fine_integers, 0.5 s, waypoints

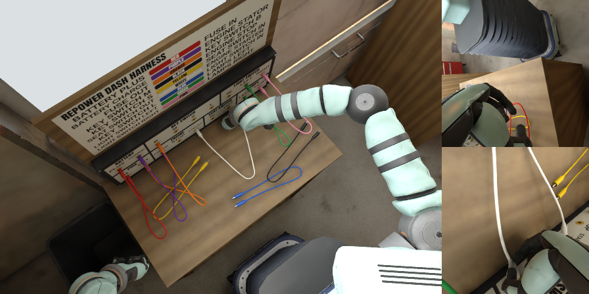R 642 -141 37, 51 -53 -68, 10 82 -57, 1, tips 14 29 90, 17 48 92, 5 38 52. L 445 344 144, 60 3 -80, 52 74 42, 10, tips 14 -23 90, 14 -56 91, 5 -36 63. Base. Camera 302 155 1075, 25 -18 -95, -59 -81 0
64202,-14090,3693,-967,24677,-8102,131,1441,2892,9038,1662,4759,9203,546,3807,5250,44501,34370,14378,8979,23639,3374,1043,1434,-2298,9029,1444,-5559,9120,534,-3643,6268,0,0,0

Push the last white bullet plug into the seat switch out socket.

64513,-14122,3769,-972,24656,-8106,69,1674,4149,8371,1842,3494,8237,549,3810,5241,44534,34350,14366,9023,23689,3401,1042,1405,-2334,9009,1390,-5564,9117,474,-3665,6211,29,4,-1
